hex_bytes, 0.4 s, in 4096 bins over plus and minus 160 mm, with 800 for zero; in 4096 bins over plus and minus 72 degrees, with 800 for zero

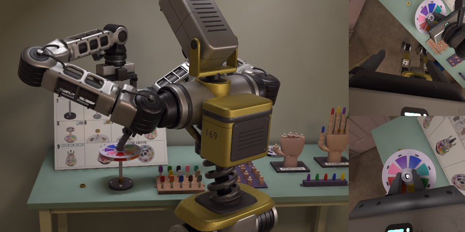R -176 617 1547, -50 87 3, 6 0 100, 27. L -171 409 1392, 0 100 0, 81 0 59, 110. Base. Camera 774, 1 31 95, 100 -3 0

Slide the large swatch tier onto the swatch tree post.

6B6801A38800800800CEB800800800800800800000800800800
